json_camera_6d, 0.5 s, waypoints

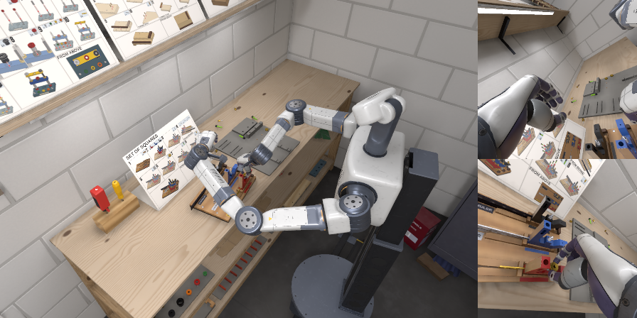R 29 70 1583, 7 70 71, -63 -52 57, 6, tips 16 33 124, 16 61 125, 7 45 63, -10 43 56, -22 42 51. L -110 -64 1484, 11 19 98, -16 97 -17, 18, tips 15 -31 124, 21 -64 125, 4 -63 125, -12 -64 122, -27 -66 110. Base. Camera 1253, -1 -72 -70
{"right": {"position": [0.029, 0.070, 1.583], "rotation": [-0.770, 0.488, -0.411, -0.635, -0.518, 0.573], "gripper": 0.006, "thumb": [0.016, 0.033, 0.124], "index": [0.016, 0.061, 0.125], "middle": [0.007, 0.045, 0.063], "ring": [-0.010, 0.043, 0.056], "little": [-0.022, 0.042, 0.051]}, "left": {"position": [-0.110, -0.064, 1.484], "rotation": [0.981, 0.134, -0.140, -0.157, 0.973, -0.171], "gripper": 0.018, "thumb": [0.015, -0.031, 0.124], "index": [0.021, -0.064, 0.125], "middle": [0.004, -0.063, 0.125], "ring": [-0.012, -0.064, 0.122], "little": [-0.027, -0.066, 0.110]}, "base": [0.000, 0.000, 0.000]}

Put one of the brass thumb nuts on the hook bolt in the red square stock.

{"right": {"position": [0.030, 0.072, 1.584], "rotation": [-0.953, 0.231, -0.197, -0.303, -0.661, 0.687], "gripper": 0.000, "thumb": [0.016, 0.040, 0.122], "index": [0.017, 0.053, 0.123], "middle": [0.007, 0.045, 0.063], "ring": [-0.011, 0.043, 0.056], "little": [-0.022, 0.042, 0.051]}, "left": {"position": [-0.110, -0.064, 1.484], "rotation": [0.981, 0.134, -0.140, -0.157, 0.973, -0.171], "gripper": 0.018, "thumb": [0.015, -0.031, 0.124], "index": [0.021, -0.064, 0.125], "middle": [0.004, -0.063, 0.125], "ring": [-0.012, -0.064, 0.122], "little": [-0.027, -0.066, 0.110]}, "base": [0.000, 0.000, 0.000]}
